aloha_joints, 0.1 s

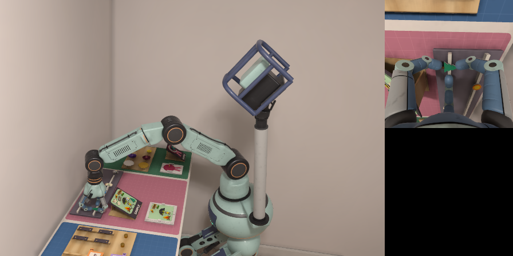R joints -6 42 65 -1 62 51, 602 71 25, -1 0 -100, 71 -70 -1, 30, tips 0 -23 133, 20 11 133, -20 11 133. Torso joints 164. Base. Camera 495 1226 1004, -22 -88 -43, -98 19 11
[-0.113, 0.734, 1.131, -0.020, 1.089, 0.896, 0.21, 0.000, -0.023, 0.133, 0.020, 0.011, 0.133, -0.020, 0.011, 0.133, 0.164, 0.000, 0.000, 0.000]

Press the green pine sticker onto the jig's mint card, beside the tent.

[-0.114, 0.738, 1.138, -0.021, 1.078, 0.897, 0.21, 0.000, -0.022, 0.133, 0.020, 0.011, 0.133, -0.019, 0.012, 0.133, 0.165, 0.000, 0.000, 0.000]
